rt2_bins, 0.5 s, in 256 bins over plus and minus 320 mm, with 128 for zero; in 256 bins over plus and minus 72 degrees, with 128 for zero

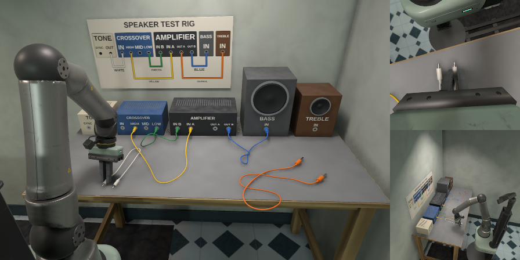R 351 6 816, -34 7 -94, 21 98 0, 11. Base. Camera -379 -356 1431, 87 5 -49, 4 -100 -3

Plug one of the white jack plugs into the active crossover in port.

0 133 129 146 128 128 119 254 128 128 128
